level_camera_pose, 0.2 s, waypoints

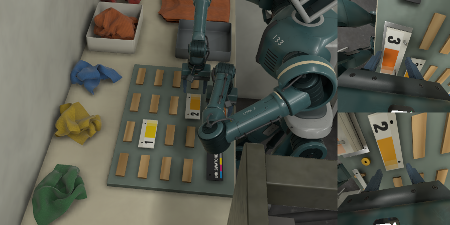R 125 1269 1339, 0 100 1, -100 0 8, 66. L 210 1251 1191, -1 100 0, -99 -1 11, 66. Base. Camera 1334, 1 72 69, 100 -2 0
R531817585500600501400500508066 L553813548499600500401499511066 B500500500

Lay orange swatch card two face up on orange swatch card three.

L546808545499600500401499511066
